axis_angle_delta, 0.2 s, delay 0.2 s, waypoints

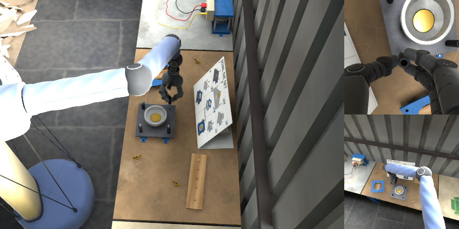R 856 -105 144, -15 -13 -98, -77 64 3, 6, tips 0 -15 176, 15 13 178, -15 15 178. Base. Camera 435 -1192 1811, 20 50 -84, 93 -38 -1

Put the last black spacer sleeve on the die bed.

position: 0.0 0.0 -3.5; rotation: 0.21 0.52 0.83 0.8; gripper: 0.0; thumb: 0.0 0.8 -0.3; index: 0.0 -0.7 -0.2; middle: 0.0 -0.6 -0.2
base: 0.1 0.0 0.0
